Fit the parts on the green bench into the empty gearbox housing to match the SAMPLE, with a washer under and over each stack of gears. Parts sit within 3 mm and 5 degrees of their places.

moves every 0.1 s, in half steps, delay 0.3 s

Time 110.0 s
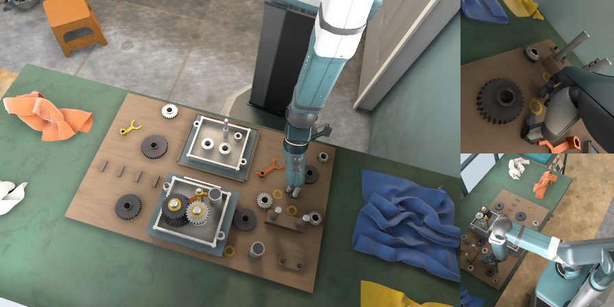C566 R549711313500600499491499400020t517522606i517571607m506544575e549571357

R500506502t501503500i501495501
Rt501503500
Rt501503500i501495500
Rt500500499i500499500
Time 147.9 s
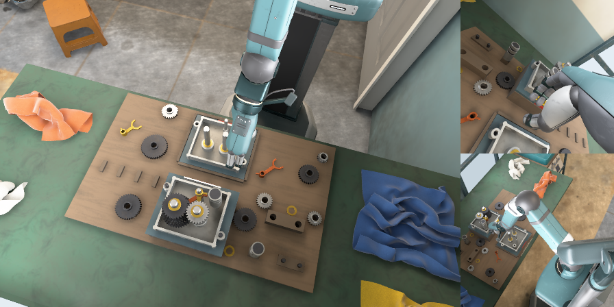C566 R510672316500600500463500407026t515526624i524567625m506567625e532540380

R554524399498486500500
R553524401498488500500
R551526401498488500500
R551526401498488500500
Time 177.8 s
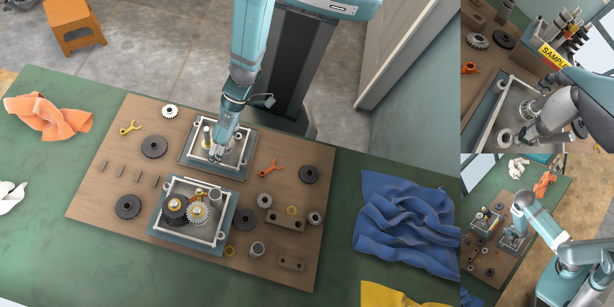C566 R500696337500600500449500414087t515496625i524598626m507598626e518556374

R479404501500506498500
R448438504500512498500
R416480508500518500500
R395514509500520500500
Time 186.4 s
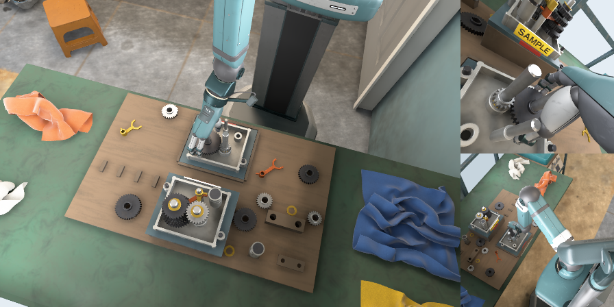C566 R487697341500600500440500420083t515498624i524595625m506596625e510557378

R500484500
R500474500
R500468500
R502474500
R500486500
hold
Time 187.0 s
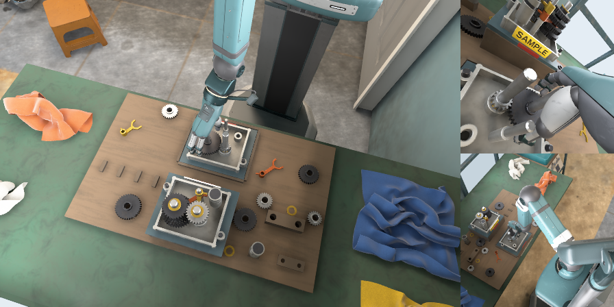C566 R487694341500600500440500420082t515498624i524595625m506595625e511555379

hold
hold
R502470498t500512500i500488500m500488500
R505440497500498500500
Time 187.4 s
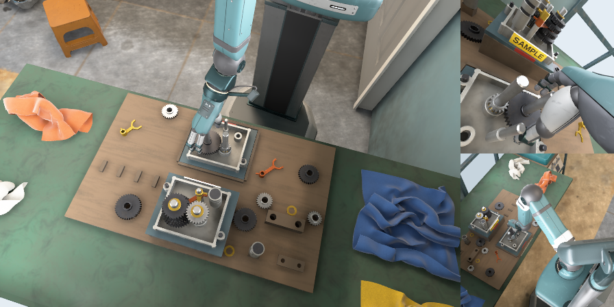C566 R487691341500600500440500420082t515498624i524595625m506595625e512552381

R517414489500496500500t500511500i500489500m500488500
R532406478500490500500t500501500i500501500m500499500
R554420461500484500500t500504500i500498500m500497500
R574446447502478498500i500495500m500495500
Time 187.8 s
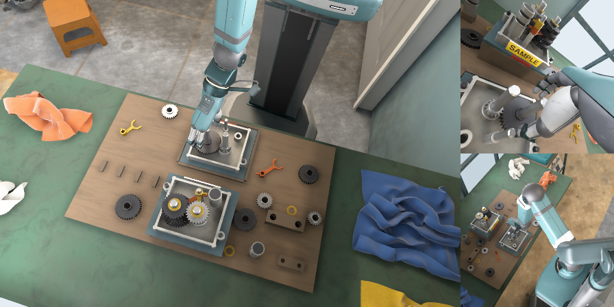C566 R488683341500600500440500420062t515508624i524585626m506585625e515547383

R588476438502476498500i500496500m500495500
R593498433500474500500t500504500i500495500m500497500
R596514432500474500500t500506500m500498500
R596522430500474500500t500503500i500498500m500499500
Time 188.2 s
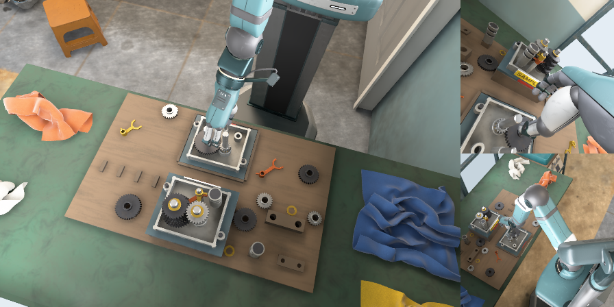C566 R497669334500600500449500414055t515512624i524582626m506581625e526535389

R596524432498476500500t500505499i500497499m500497499
R597526434498476500500t500499500i500500499m500501500
R597524434498476500500i500501500m500501500
R598524432500478500500
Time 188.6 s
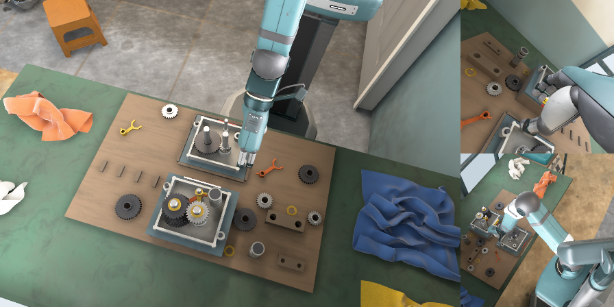C566 R518671319500600501468501405046t515517624i524578626m506578625e535537382

R598524432500478498500
R597526434500480498500
R595530435498480500500
R592534437498482500500
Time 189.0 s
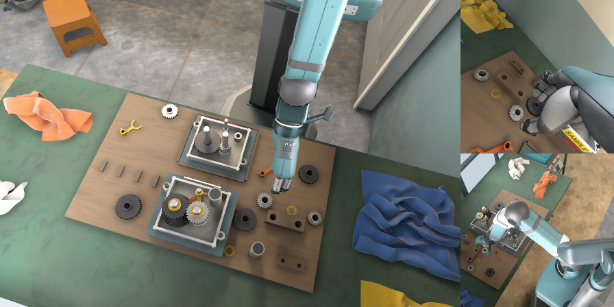C566 R537676305500600500484500401047t515516624i524578625m506578625e543543374

R585540441498484500500
R573548451498486500500
R546552469
R522548486
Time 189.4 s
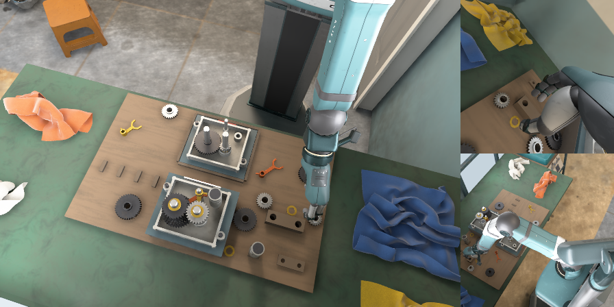C566 R553681294500600501496501400047t515516624i524578625m506578625e552552366

R507530497
hold
R500500500500500500500
hold
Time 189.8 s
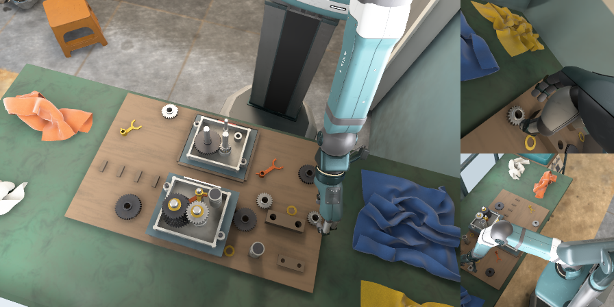C566 R563692287500600500502500400047t515516624i524578625m506578625e557563360

hold
R500522500
R500544500
R498558500
R498554498
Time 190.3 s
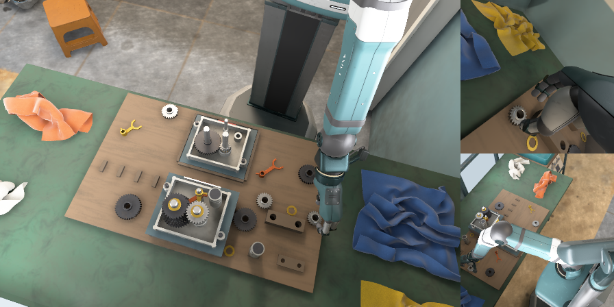C566 R563693287500600500502500400047t515516624i524578625m506578625e557564360

R500542500
R500528502
R500514500
hold
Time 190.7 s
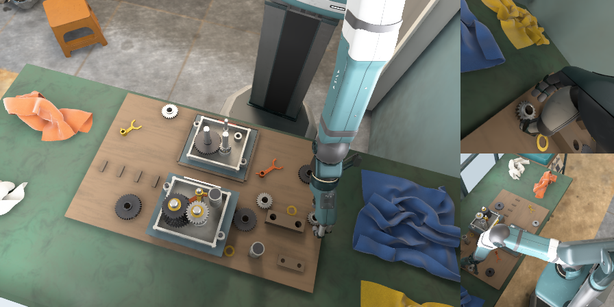C566 R563703287500600500502500400047t515516624i524578625m506578625e557572357

hold
Rt500505500i500495500m500495500
hold
Ri500495500
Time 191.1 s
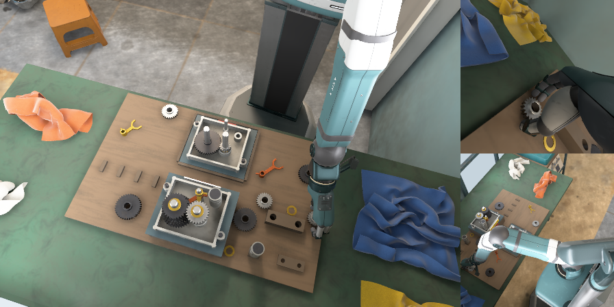C566 R563706287500600500502500400047t515516624i524578625m506578625e558575356

Rt500505500i500495500m500496500
Rt500505500i500495500m500496500
Rt500505500i500495500m500496500
Rt500506500i500495500m500496500
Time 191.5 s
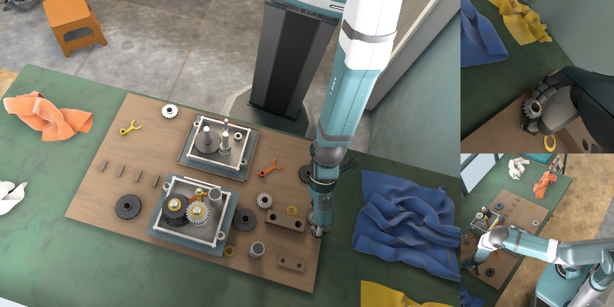C566 R563706287500600500502500400041t515518625i524573625m506573625e558575356

Rt500506500i500495500m500496500
Rt500507500i500494500m500496501
Rt500503499i500499500m501500500
Rt501510498i499497499m500498499
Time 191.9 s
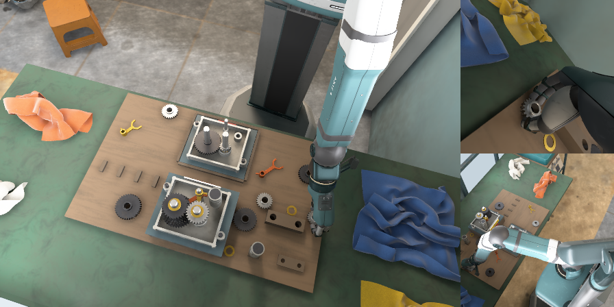C566 R563706287500600500502500400034t515520625i524569626m506569625e558575356

Rt501517496i499494498m500495497
R498502502t502520495i498492497m499492497
R498488502
R496470501t502519496i499491498
R488444509500502500500i499490498
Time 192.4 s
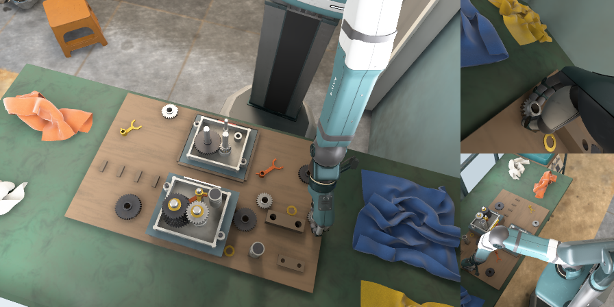C566 R563706287500600500502500400029t515522624i524566625m507567625e558575356

R472428522500504500500t501518496m500492497
R452424538500510500500
R435430551500512500500
R423440560500516500500
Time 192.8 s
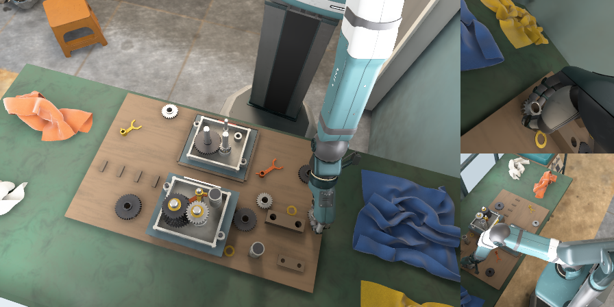C566 R562701287500600500502500400029t515523624i524567626m506567625e557570357

R417448565502518500500
R415454567502518500500
R415458569502520500500
R413460568500520500500
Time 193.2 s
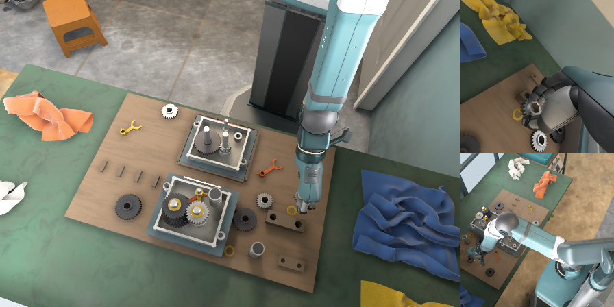C566 R549685298500600499492499400028t515523624i524566626m506567625e551555365

R411460568500522500500
R410460570502522500500
R410462570502524500500
R408462569502524500500
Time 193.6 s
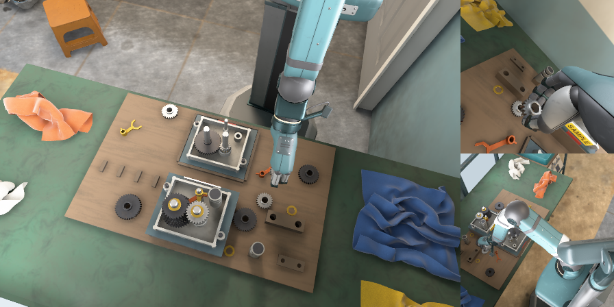C566 R534678310500600499480499402028t515523624i524566626m506567625e543544373

R408466569502526500500
R411476568502526500500
R420490564500524500500
R443512544500516502500
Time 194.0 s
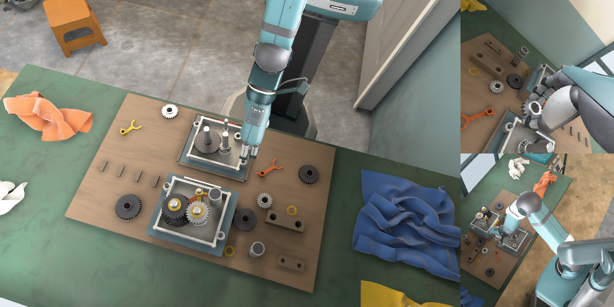C566 R515669326500600500462500407028t515523624i524566626m506567625e535535384

R468530525502508502500
R485528511
hold
hold
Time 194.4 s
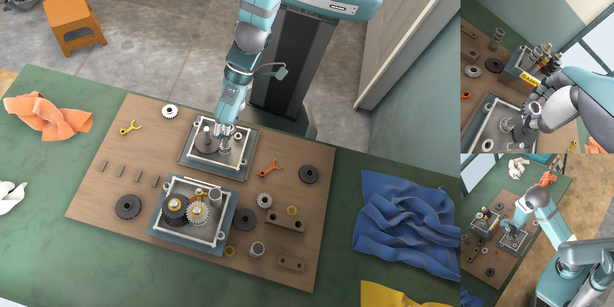C566 R502668336500600499450499413028t515523624i524566626m506567625e529533390

hold
R498508500
R497516497
R497524497
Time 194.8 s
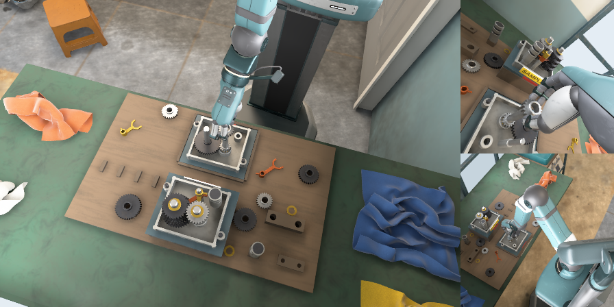C566 R501671337500600500450500414028t515523624i524566626m506567625e526535388

R498530500
R500546500
R502560500
R500568500
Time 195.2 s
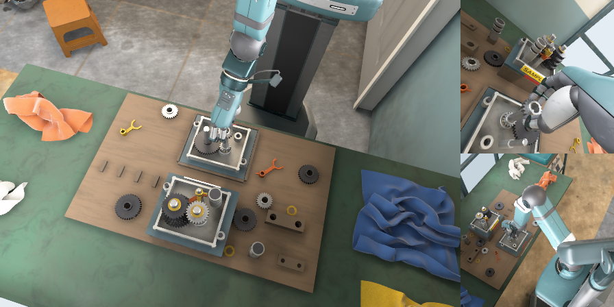C566 R500674337500600500449500414028t515523624i524566626m506567625e525537386

R500566500
R500548502
R500528502
R500510500
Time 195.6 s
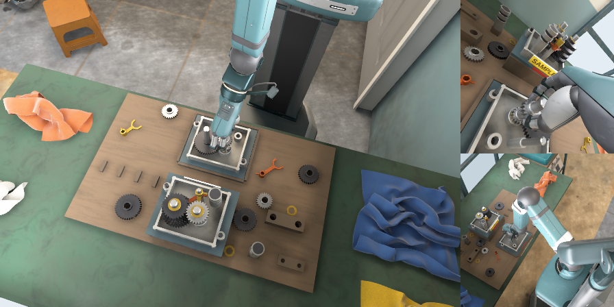C566 R500687337500600500449500414028t515523624i524566626m506567625e521546380

hold
hold
hold
Rt500509499i499495499m500496499
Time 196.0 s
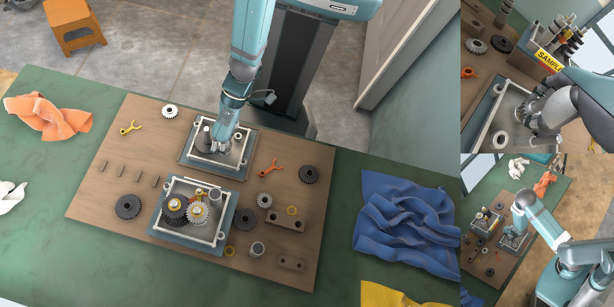C566 R500692337500600500449500414028t515523624i524566626m506567625e519552376

Rt500501500i500499500m500499500
Rt500498500i500502500m500502500
Rt500496500i500504500m500504500
Rt500491499i500513499m500511499
Rt500479499i499524499m500522500
